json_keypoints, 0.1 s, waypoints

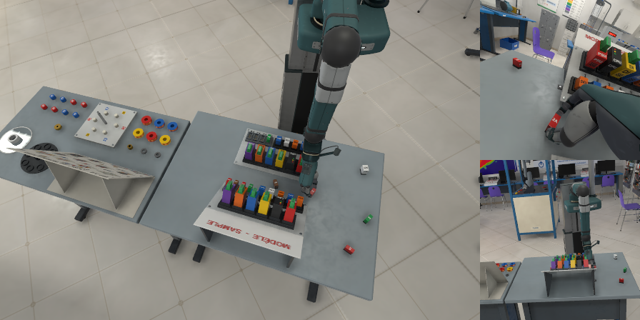R 542 -5 30, 16 29 -94, 88 -47 1, 15, tips 16 25 124, 15 66 126, 7 44 67. Base. Camera 1026 -186 1044, -51 -10 -86, -11 99 -5
{"arm": {"points": [522.9, -40.2, 143.2, 526.5, 3.0, 29.9, 557.5, -13.4, 30.1], "thumb": [16.0, 24.7, 124.2], "index": [15.5, 65.7, 125.6], "middle": [6.7, 44.0, 67.5]}, "base": [0.0, 0.0, 0.000]}

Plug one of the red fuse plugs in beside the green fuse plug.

{"arm": {"points": [538.8, -19.9, 147.1, 533.1, -1.2, 28.2, 553.4, -6.3, 28.3], "thumb": [15.3, 31.0, 123.4], "index": [16.1, 60.0, 124.5], "middle": [6.6, 43.9, 67.1]}}
